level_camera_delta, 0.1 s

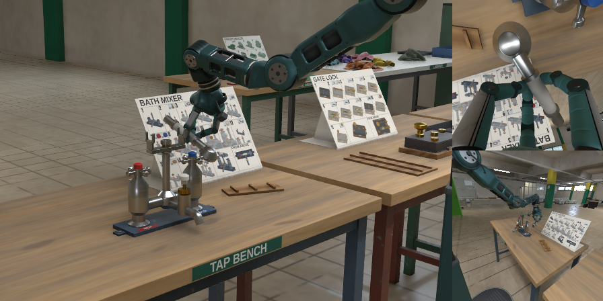R -85 419 1890, -35 91 23, -94 -35 -4, 12, tips 0 -7 146, 27 16 152, -4 2 150. Base. Camera 1465, 0 24 97, 100 -1 0

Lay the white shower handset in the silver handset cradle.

R485483484502481494504t500515490i464481478m530481471
